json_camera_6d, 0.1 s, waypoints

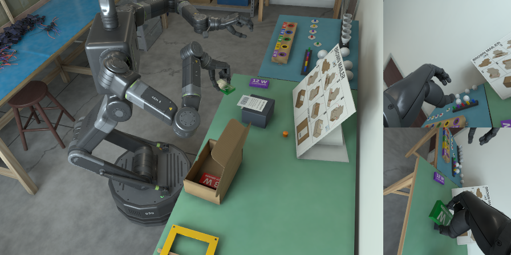R 141 -188 1424, 35 85 39, 78 -49 39, 30, tips 15 15 124, 16 74 125, 6 45 63, -10 43 56, -22 42 51. L 259 -443 1507, 83 46 31, -54 54 65, 30, tips 15 -24 125, 23 -69 125, 6 -69 125, -10 -40 66, -21 -39 59. Base. Camera 1825, -9 -70 -70
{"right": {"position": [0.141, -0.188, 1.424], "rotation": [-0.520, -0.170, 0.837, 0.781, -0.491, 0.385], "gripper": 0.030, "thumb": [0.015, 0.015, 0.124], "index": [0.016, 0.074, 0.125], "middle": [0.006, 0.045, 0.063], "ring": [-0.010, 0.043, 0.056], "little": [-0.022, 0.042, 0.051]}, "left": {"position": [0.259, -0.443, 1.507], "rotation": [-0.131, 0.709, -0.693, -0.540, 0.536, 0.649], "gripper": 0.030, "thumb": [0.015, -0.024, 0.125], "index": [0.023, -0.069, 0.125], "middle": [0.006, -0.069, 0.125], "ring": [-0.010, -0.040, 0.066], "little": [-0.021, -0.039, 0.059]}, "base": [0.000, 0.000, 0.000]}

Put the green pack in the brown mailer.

{"right": {"position": [0.121, -0.144, 1.383], "rotation": [-0.537, -0.165, 0.828, 0.771, -0.495, 0.401], "gripper": 0.015, "thumb": [0.016, 0.031, 0.122], "index": [0.017, 0.060, 0.122], "middle": [0.006, 0.044, 0.064], "ring": [-0.010, 0.041, 0.057], "little": [-0.021, 0.041, 0.052]}, "left": {"position": [0.259, -0.443, 1.507], "rotation": [-0.130, 0.709, -0.693, -0.539, 0.536, 0.650], "gripper": 0.031, "thumb": [0.015, -0.024, 0.125], "index": [0.023, -0.069, 0.125], "middle": [0.006, -0.069, 0.125], "ring": [-0.010, -0.040, 0.066], "little": [-0.021, -0.039, 0.059]}, "base": [0.000, 0.000, 0.000]}
